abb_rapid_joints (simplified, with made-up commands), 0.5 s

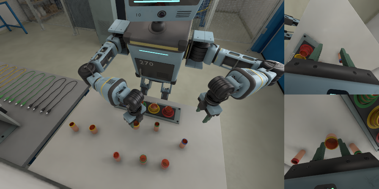R joints 103 11 -84 88 81 -94 15, 483 2 90, 0 0 -100, -87 49 0, 42. L joints 114 75 -86 130 94 -93 -6, 368 330 153, 1 -1 -100, 87 49 0, 58. Torso joints 446. Base. Camera 801 143 727, -62 -20 -75, -31 95 0
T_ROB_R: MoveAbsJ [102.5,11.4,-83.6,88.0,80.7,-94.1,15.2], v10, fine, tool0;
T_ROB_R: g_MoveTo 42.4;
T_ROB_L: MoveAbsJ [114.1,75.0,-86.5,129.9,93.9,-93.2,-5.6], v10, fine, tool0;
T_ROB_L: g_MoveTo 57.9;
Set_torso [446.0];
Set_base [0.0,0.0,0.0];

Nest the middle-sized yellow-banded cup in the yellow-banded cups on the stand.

T_ROB_R: MoveAbsJ [101.2,7.2,-83.6,105.3,81.5,-97.2,36.5], v300, fine, tool0;
T_ROB_R: g_MoveTo 32.4;
T_ROB_L: MoveAbsJ [114.0,75.0,-86.6,129.9,93.8,-93.1,-5.6], v10, fine, tool0;
Set_base [-0.2,0.1,0.0];
